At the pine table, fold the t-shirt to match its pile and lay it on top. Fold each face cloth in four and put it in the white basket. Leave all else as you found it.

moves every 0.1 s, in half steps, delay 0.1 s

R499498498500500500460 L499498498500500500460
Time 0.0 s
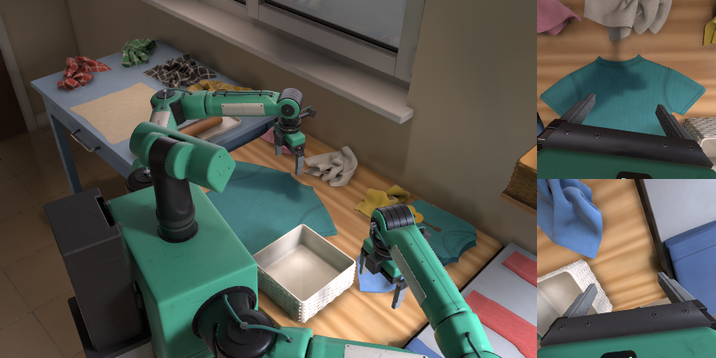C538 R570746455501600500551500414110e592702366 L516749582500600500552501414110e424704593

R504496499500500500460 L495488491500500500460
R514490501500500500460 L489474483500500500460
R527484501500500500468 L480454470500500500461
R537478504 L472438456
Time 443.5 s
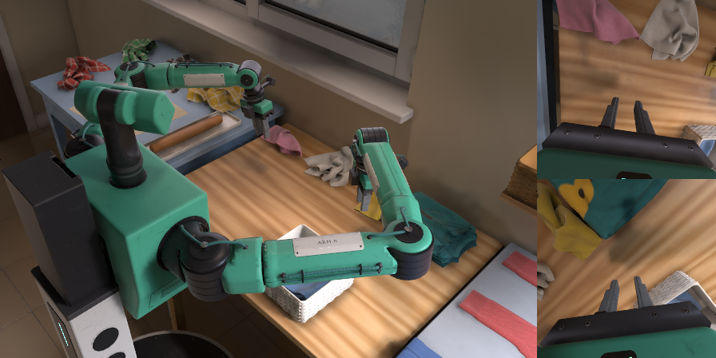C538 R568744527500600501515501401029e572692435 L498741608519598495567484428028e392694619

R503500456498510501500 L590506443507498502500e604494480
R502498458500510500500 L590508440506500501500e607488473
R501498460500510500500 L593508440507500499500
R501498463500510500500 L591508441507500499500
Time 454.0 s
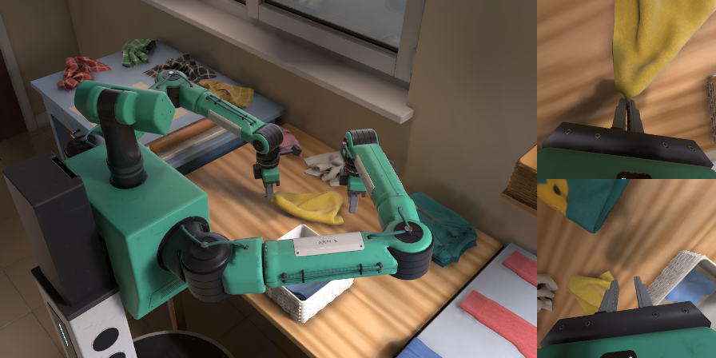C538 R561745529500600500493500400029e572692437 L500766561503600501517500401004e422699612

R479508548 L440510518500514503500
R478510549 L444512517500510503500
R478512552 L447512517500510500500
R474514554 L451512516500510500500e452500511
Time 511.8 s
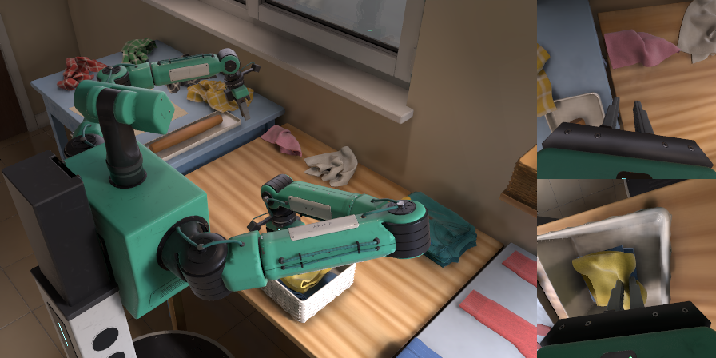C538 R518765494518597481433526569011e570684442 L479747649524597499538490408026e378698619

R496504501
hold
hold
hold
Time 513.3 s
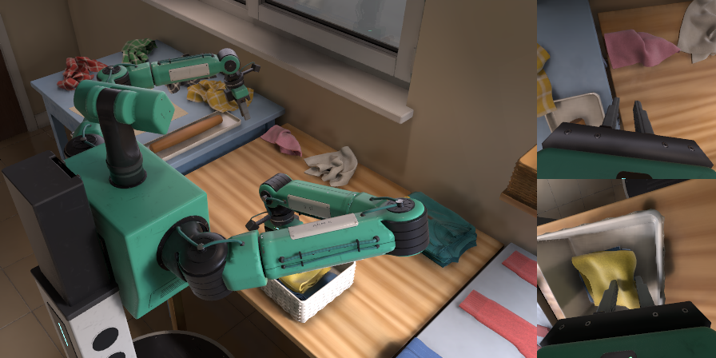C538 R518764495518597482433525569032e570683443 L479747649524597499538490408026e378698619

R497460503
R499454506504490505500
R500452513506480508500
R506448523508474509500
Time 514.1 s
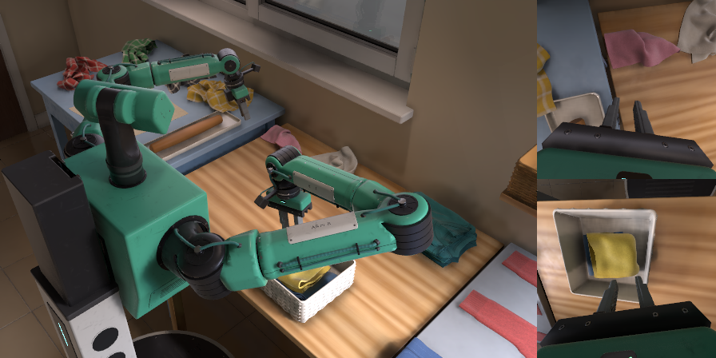C538 R519744503512599492417514554032e569675436 L479747649524597499538490408026e378698619

R512460534504484505500
R507478518503492503500
hold
hold
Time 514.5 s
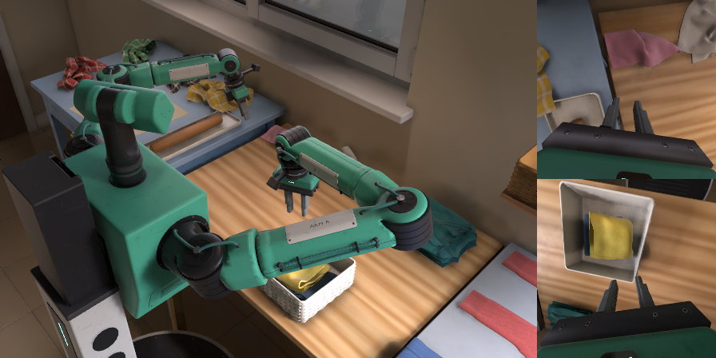C538 R522735511508600496411509544032e568672436 L479747649524597499538490408026e378698619

hold
R508500516500496500493 L509498492503506500500
R520500540503492500500 L523498487503514500500
R531504567504486502500 L539498478504522502500
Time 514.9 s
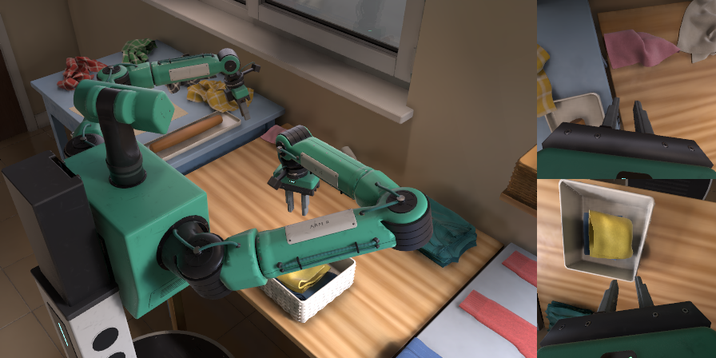C538 R523735512508600496410509543025e568672437 L480747648524597500537491408026e378698619

R540506584506482501500 L548498474505528503500
R542510590506482501500e494512556 L552498468505530503500
R540512591507482499500 L553500467505530503500
R538516591507482499500 L555500463505532503500
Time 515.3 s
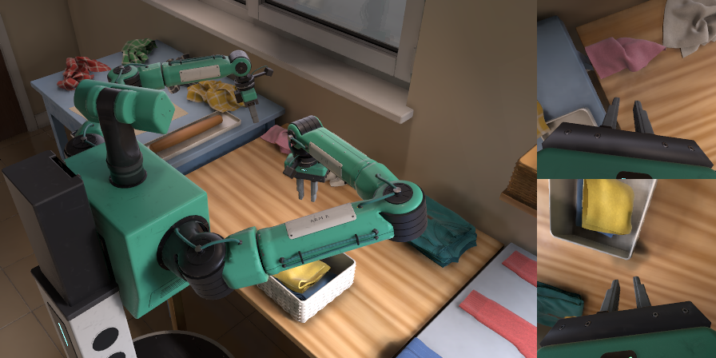C538 R531736529507600500406507533025e568675446 L489748644522598498519494402026e387698619

R539518589507482499500 L557500462507532502500
R538520588507480499500e496516534 L555500460507532502500e561494492
R538522588507480499500e487522560 L555500460504530502500e562494488
R537524586506482498500 L556500457504530502500e565496488
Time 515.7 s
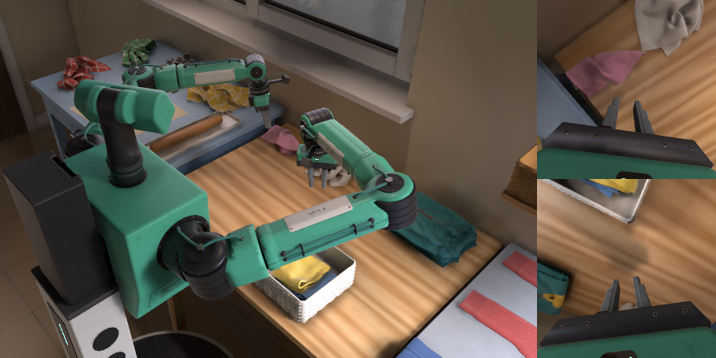C538 R539740548506600505402505520025e566678458 L501748636519598497496498400026e399698618

R532526584506482501500 L557506456506530501500
R533530582507482499500 L557514456506530498500
R533536582509482498500e480530560 L559520452505530496500
R530546581509482498500e476536563 L559534449502528496500
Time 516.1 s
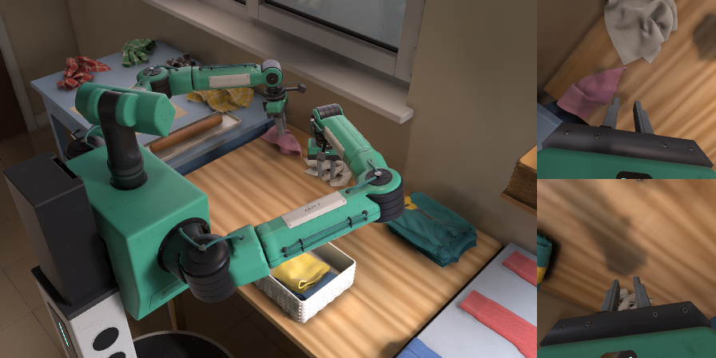C538 R546746566505599509400505507025e562685470 L513750628518598497474501403026e411698616

R529552580509484498500e472540564 L561544448502528496500
R527560578509484498500 L561554448503528495500
R526560574507484499500 L559554449503528495500
R521550560507486499500 L550544457502522496500
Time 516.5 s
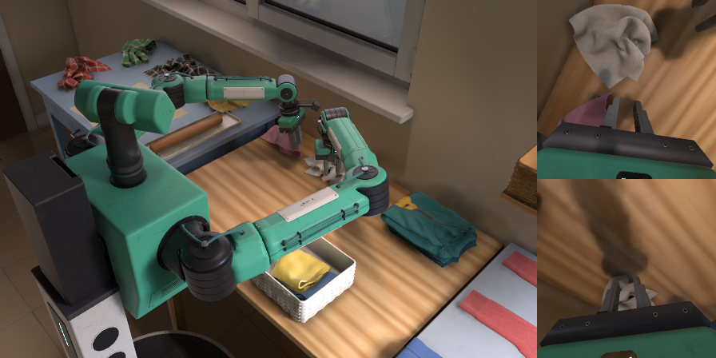C538 R553757583504599514400505495025e557693483 L526759617519598494455504411026e422702612

R514538543506490498500 L536532465503516497500
R506518521504494499500 L518516481
R499504506 L505504491
hold
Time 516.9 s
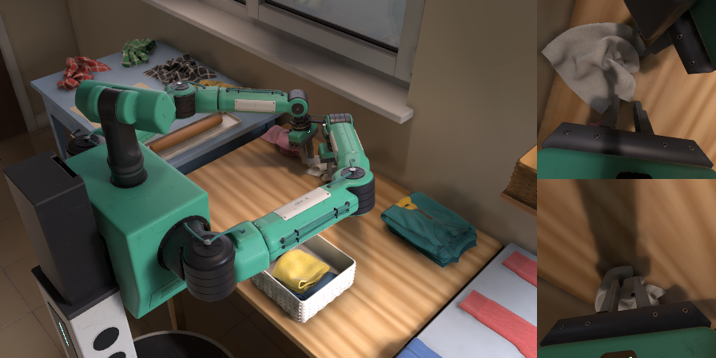C538 R556766593503598517401505487025e552700490 L534767610520598493444506417026e430707609

hold
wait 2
L497498500
R499496498
hold
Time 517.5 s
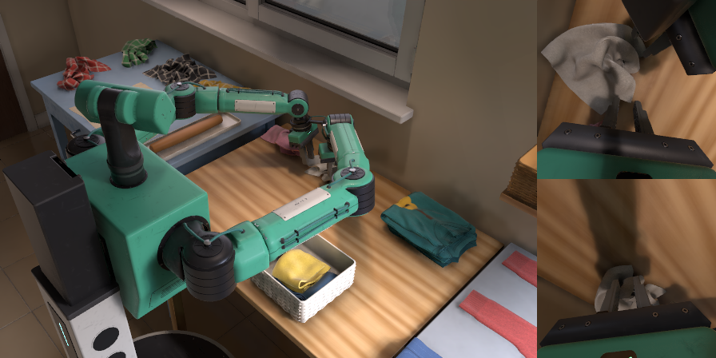C538 R556766593503598518401506487025e552700490 L534767610520598494444506417026e430707609

L499496498
hold
hold
R500514497 L497514497500502500496
R499530496 L499530496
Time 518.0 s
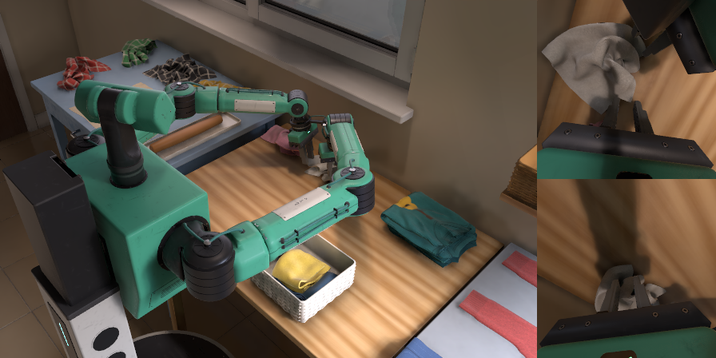C538 R556766593503598518401506487025e552700490 L534767611521598494444506417026e430707609

R501540494 L498540494500500500500
R499536496 L498536494
R499520496 L496522495
hold
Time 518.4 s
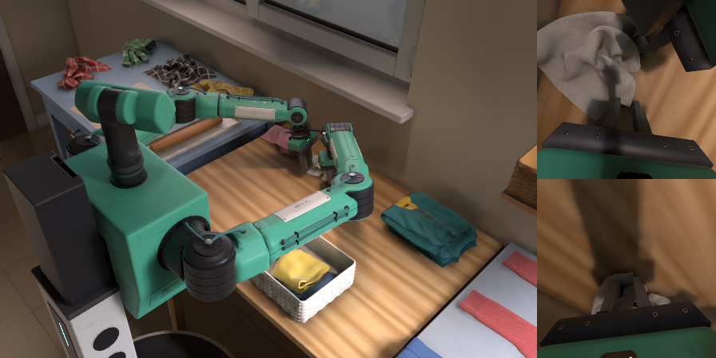C538 R557774592503598518401505487025e552704490 L534775610520598493444506417022e430711608

hold
hold
R499506498 L499504498
R499514498 L499512498
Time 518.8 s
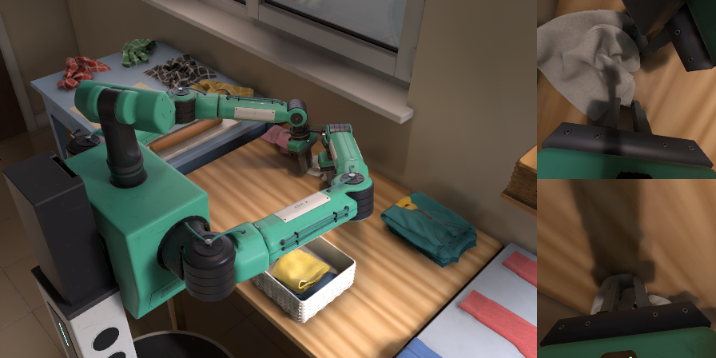C538 R557774592503598518401506487025e552704490 L534775610520598493444506417022e429712608

R499516498 L499516498
R499514498 L499514498e509506495
L500508497e509500495
R500508497
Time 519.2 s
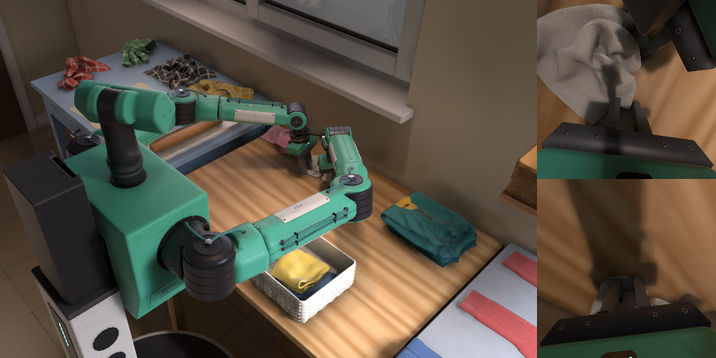C538 R557776592503598518401506487025e552705491 L534778610521598493444506417022e430713608

hold
hold
L499504498
L499506498
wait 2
R500508497500500500490 L499506498498500501490
R500508497500500500490 L499506498498500501490
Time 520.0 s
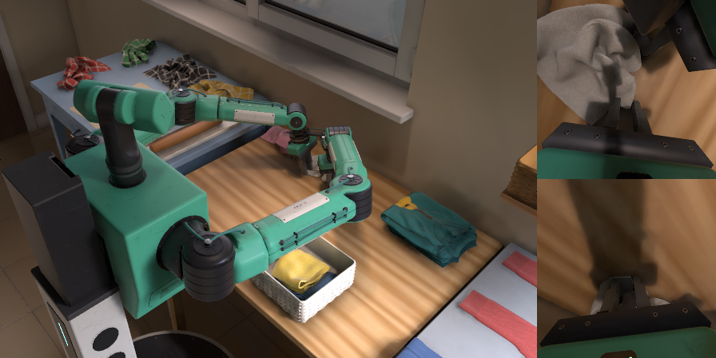C538 R557776592504598518401506487025e551706491 L534778610521598494444507418022e430712608

R497508497498500501491 L499506498500500500490
R497508497498500501492 L499506498500500500494
R500508497500500500494 L499504498498500501494
R500508497500500500495
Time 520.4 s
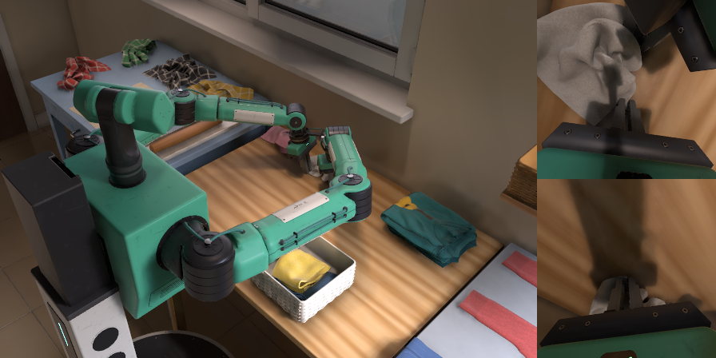C538 R556776592504598518401506487005e551705491 L534779610521597494444507417005e429713608

hold
hold
R499510496
R499510496498500501490 L500504497500500500490
hold
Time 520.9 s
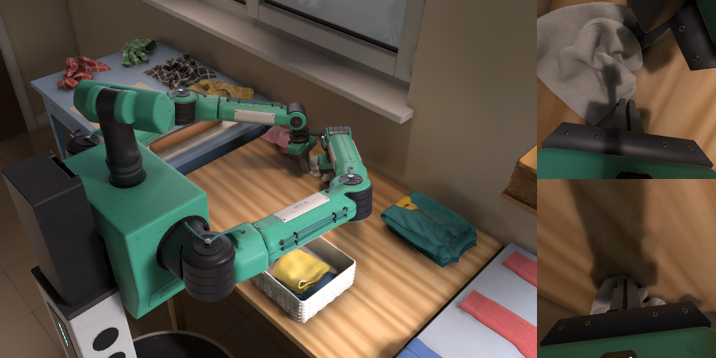C538 R557776592504598518401507487002e552705491 L534779610521598493444506417003e430713608

hold
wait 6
R494496489498496501500 L492490493500502503500
R488480482497490503500 L482474494500504503500
R483456473495482504500 L471450493501506504500
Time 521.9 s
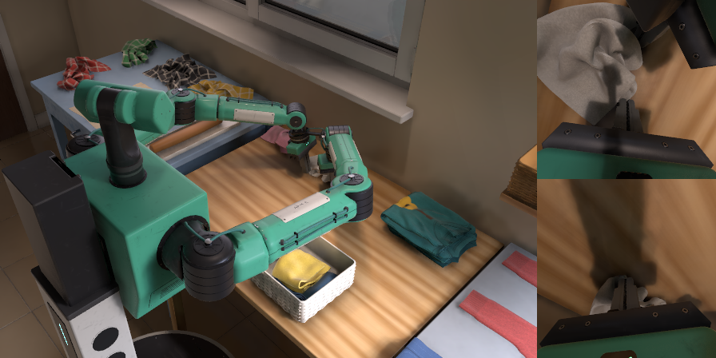C538 R556775592503598518401506485002e552705490 L533777610520598493443506418003e429712608

R480436470494478502500 L464432493499506506500
R479426468494476502500 L459424494501508507500
R480430470494476502500 L458428498502508509500e478460510
R482430471493476501500 L457430501502508509500e482456509
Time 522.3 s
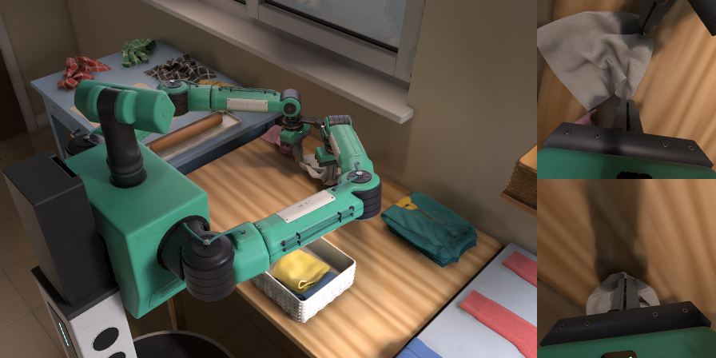C538 R552763586499599514405504469002e555699486 L525764609516598493439504421003e424706611

R483430473492476499500 L457430504502508509500
R483428475492476499500 L457428507502508509500
R483432475490476500500 L457430507505508509500
R485430479492476499500 L464428506505508509500
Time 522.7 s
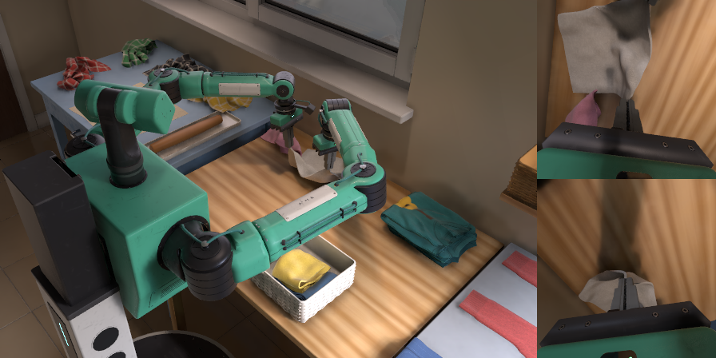C538 R549748580498600508412502453002e557691483 L516750610510599494435502424003e418698613

R486426483494478499500 L467428504503508507500
R487424484496482498500 L471424503503506507500e493460498
R489424486496486498500 L474424500504504505500e495458497
R489422486496488498500 L477422500504504505500
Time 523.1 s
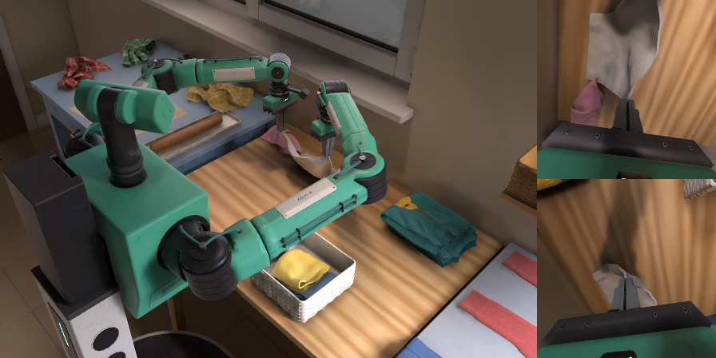C538 R546733577498600504420500441002e556683482 L510734612504600497431501428003e415690614

R491422486496488498500 L477422500504504505500
R491420489496488498500 L483418501504504505500
R492422491497488497500 L486422499503504503500
R495434494497490497500 L490434498503504503500
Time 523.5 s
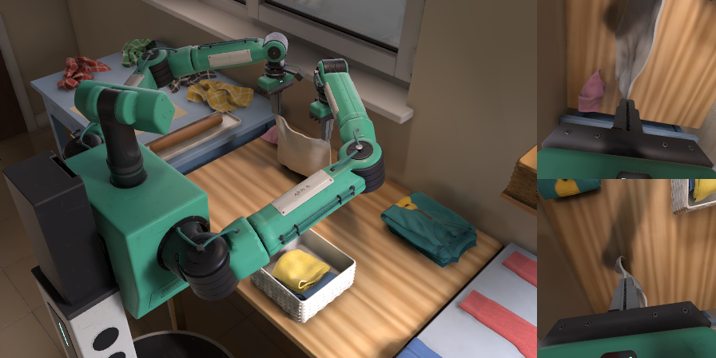C538 R544717575499600501425500434002e553675482 L506718612502600499429500429003e413682613

R498450494499492498500 L493452498e508472491
R499474496 L497474497
L499490498
hold
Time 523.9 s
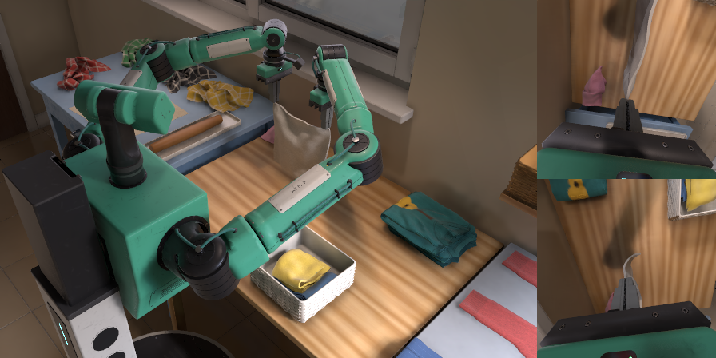C538 R544708574500600500428500430002e551670483 L505710612501600500428500430003e414676612

R499500498
hold
hold
L499498496
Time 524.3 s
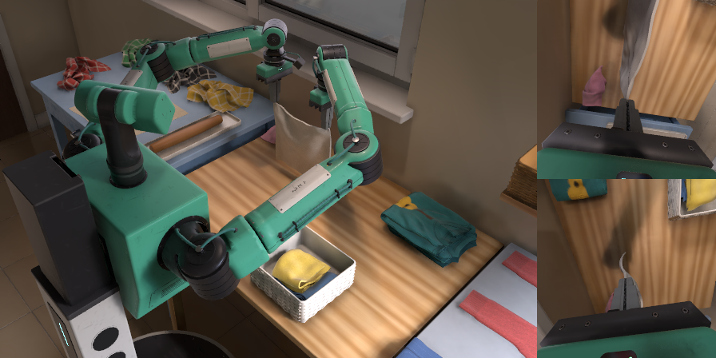C538 R544708575500600500428500430002e551670483 L505710612501600500428500430003e414676612

hold
L499500496
hold
hold
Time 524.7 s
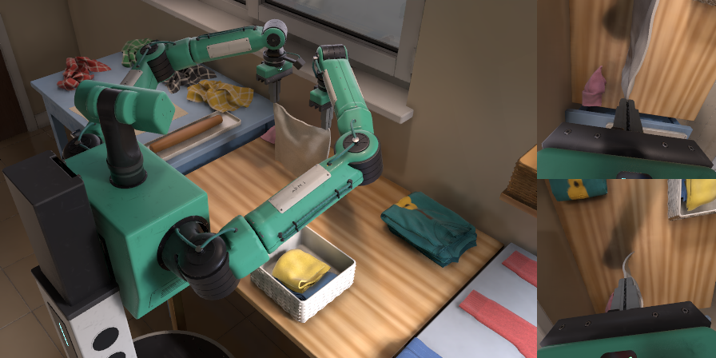C538 R544708575500600500428500430002e551670483 L505710612501600500428500430003e414676612

hold
hold
hold
hold
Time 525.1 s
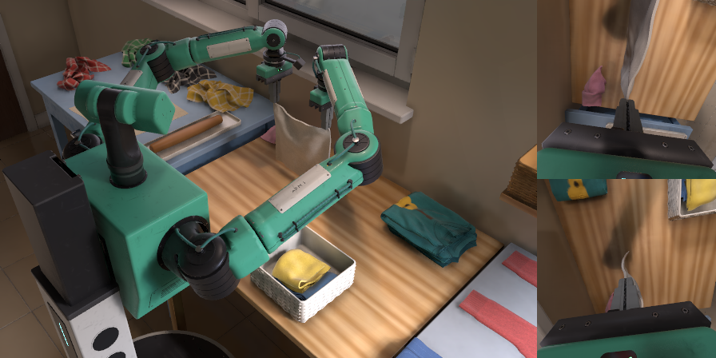C538 R544708574500600500428500431002e551670483 L505710612501600500428500430003e414676612

hold
hold
hold
hold
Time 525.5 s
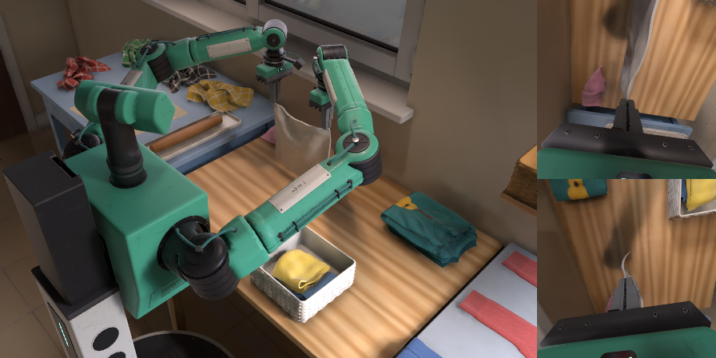C538 R544708574500600500428500431002e551670483 L505710612501600500428500430003e414676612

hold
hold
hold
hold
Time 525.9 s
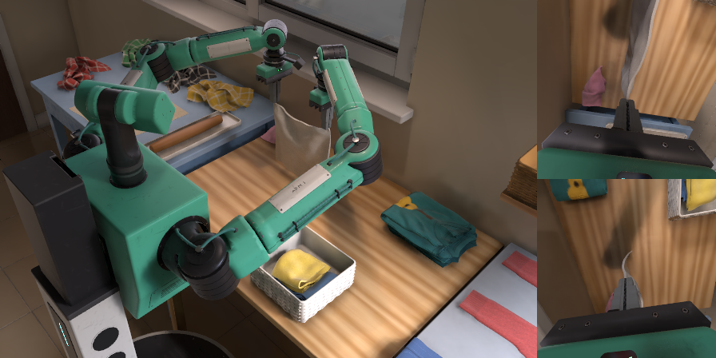C538 R544708574500600500428500431002e551670483 L505710612501600500428500430003e414676612

hold
hold
hold
hold
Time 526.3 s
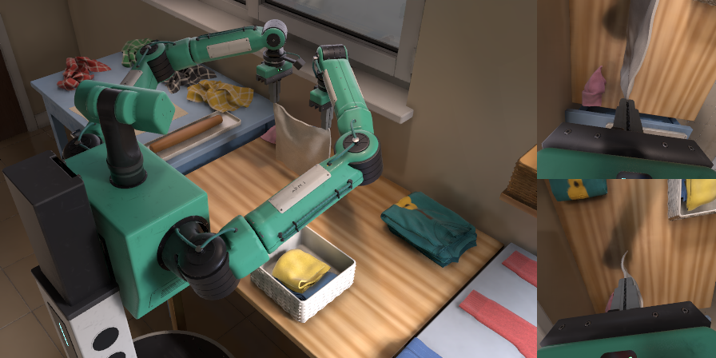C538 R544708575500600500428500431002e551670483 L505710612501600500428500430003e414676612

hold
hold
hold
hold
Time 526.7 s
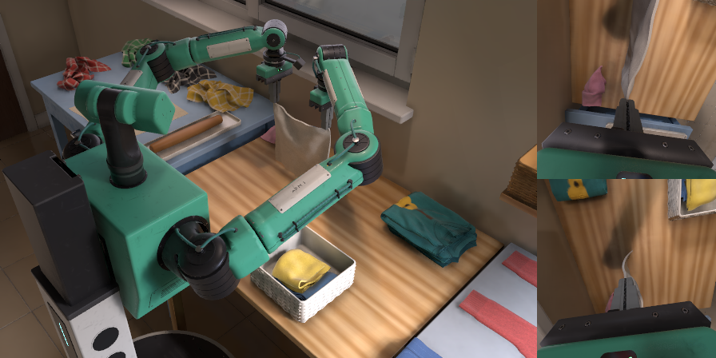C538 R544708575500600500428500431002e551670483 L505710612501600500428500430003e414676612

hold
hold
hold
R498512494 L495512497
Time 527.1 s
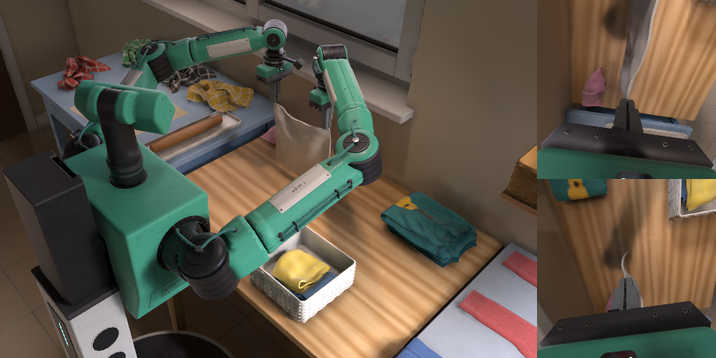C538 R544708575500600500428500431002e551670483 L505710612501600500428500430003e414676612

R497528490 L491528495
R492542484e514518489 L487540490
R484544477e516514485 L481542482502502499500
R471536467502500499500 L468536470
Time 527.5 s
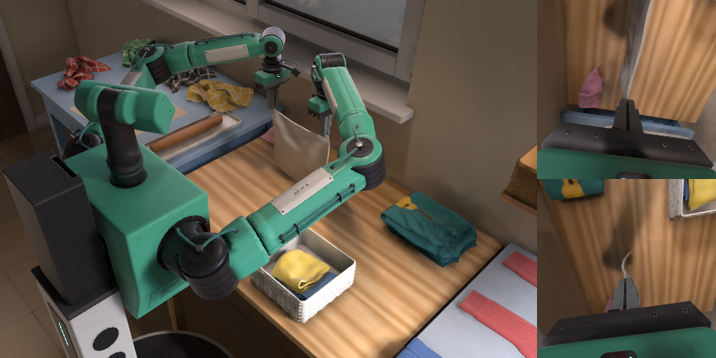C538 R543715573500600500428500431002e553672481 L503716611501600500428500430003e412679613

R459526459503500497500 L457528460503500497500
R454522453503500497500 L453524455503500497500
R454526453503500497500 L455526454503500497500
R459532456503500497500 L459532459505500496500
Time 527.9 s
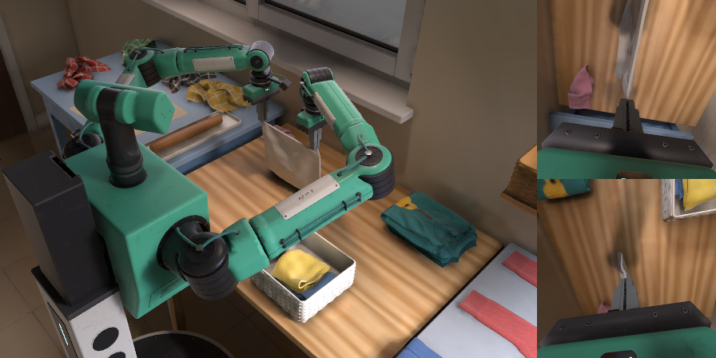C538 R534721565502600502428503431002e558673475 L495723603503600502428504431003e403682616

R463538461503500495500 L461538462505500496500e467512506
R465542464503498495500 L464542465505500496500
R465544464505498496500 L465544464505500496500
R465544464505500496500 L467546465503500495500
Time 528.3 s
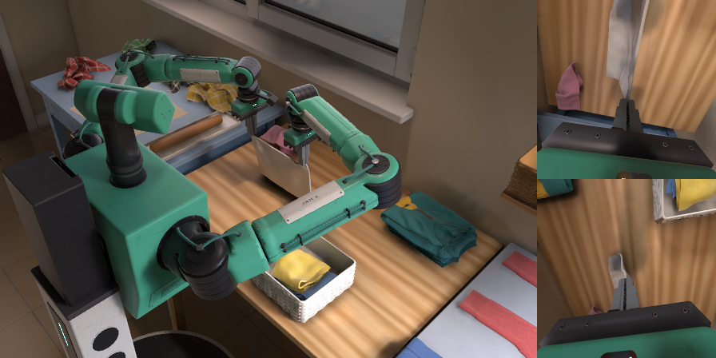C538 R527730557506600505429508430002e561675470 L487731596506600506428509431003e395685617

R465544464505500496500 L467544465502500496500
R464544465503500497500 L465544467503500497500
R465544464502500499500 L464546465
R465542464502500499500 L463544463502500499500
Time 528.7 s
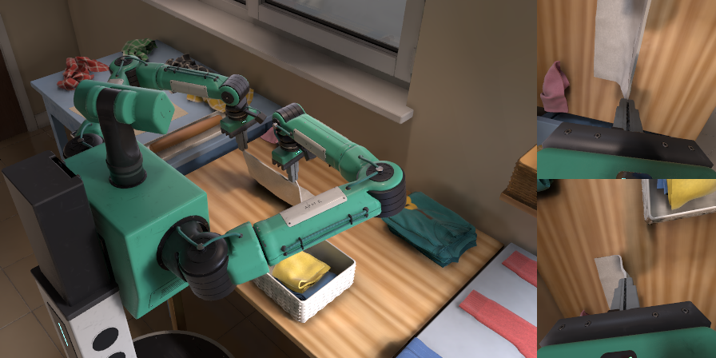C538 R519740550508599508429512431002e563679467 L480741588509599508429512431003e389690618

R464538462502500499500e503510497 L463540463502500499500
R460536460 L461534462
R462528459 L460528460
R459524456498500501500 L459526459498500501500e484508500
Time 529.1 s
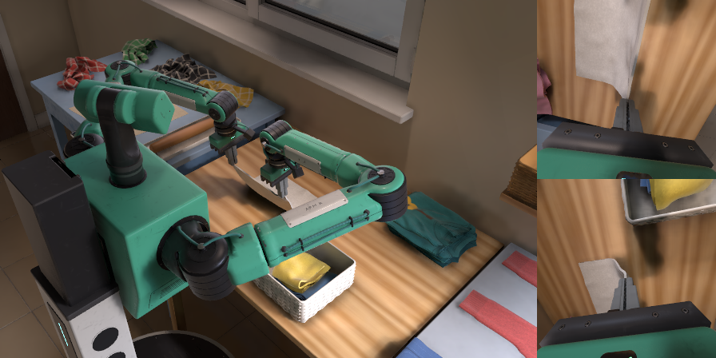C538 R511748542509599509429513431002e564681466 L472749581510599509429513431003e385694619

R458520457497500503500 L458522457497500503500
R463514463 L464514465
R472510471497498503500 L473508473500500503500
R486504483 L485502484
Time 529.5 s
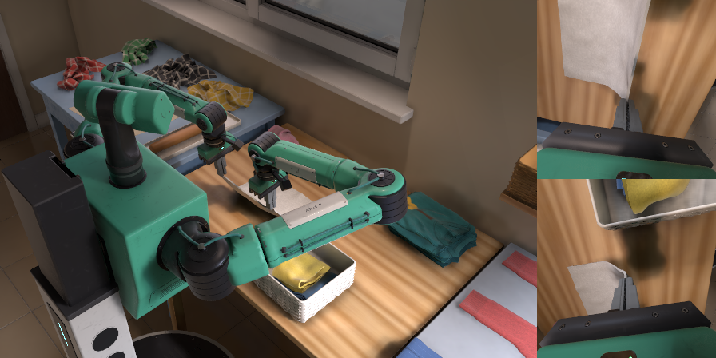C538 R504752535508599508428511431002e564683466 L464754573509599508429512431003e381696619

hold
hold
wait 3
L502498499
hold
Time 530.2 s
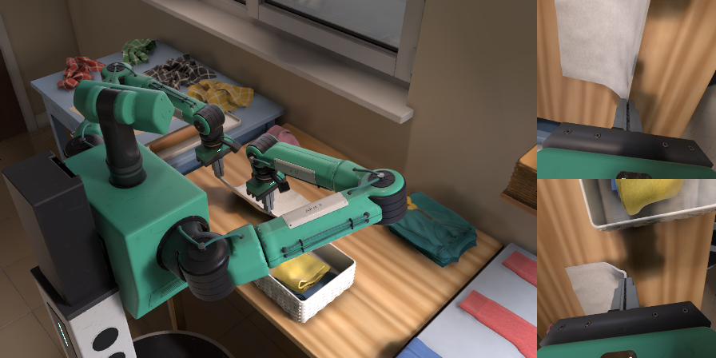C538 R502752534507599507429510430002e564684466 L463754572508599508429511431003e381696619

hold
hold
R505496503497500503500 L507496505497500503500
R514494511495500507500 L514494511492500506500
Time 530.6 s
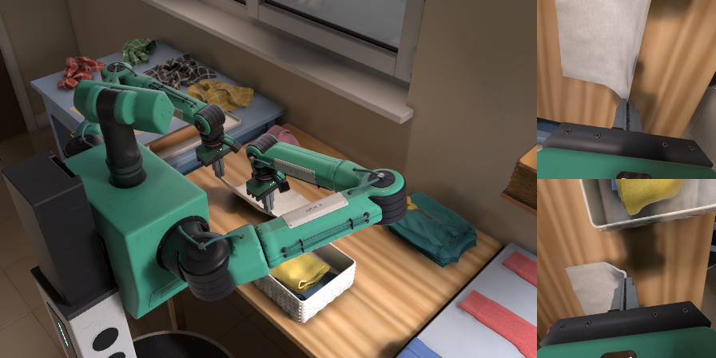C538 R503752534507600507429510430002e564684466 L463754572508599507429511431003e381696619

R523492522490500510500 L524492520489500512500
R531492529486500514500 L530490527486500514500
R534490532484500515500 L534488532484500515500
R532490530486500514500 L532488530486500514500
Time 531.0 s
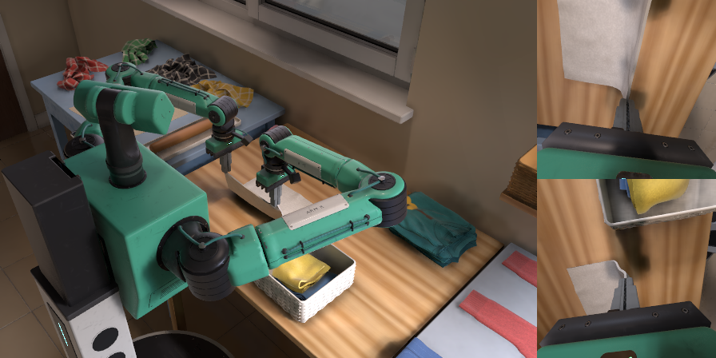C538 R508751539498600498428498430002e564686466 L468752578499600498428498430003e385696619

R525490524489500512500 L526490523489502512500
R518492516492500509500e496502511 L518492516492502509500e524494498
R509494508 L509494508
R503496500498500501500
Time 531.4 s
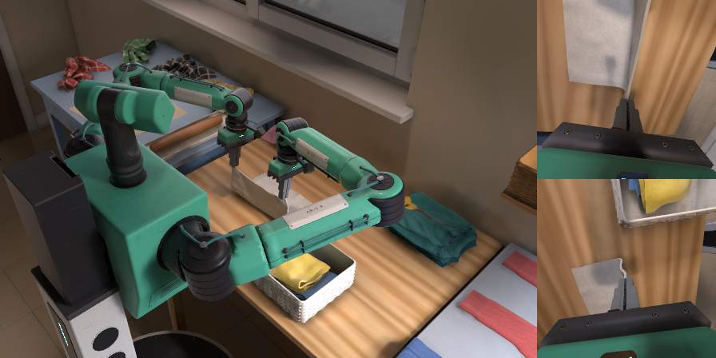C538 R513749544490599491429486431002e564687468 L474751583491599491428487431002e391696619

hold
hold
L500498497498500501500
hold
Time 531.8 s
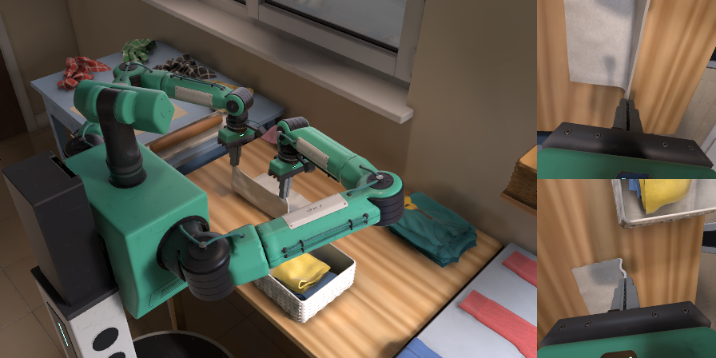C538 R513749544490599490429486431002e564687469 L474751583491599491428487431002e391695619

hold
hold
hold
R508500504498500501500 L507500505498500501500
R519504510495500504500 L516504513498500504500
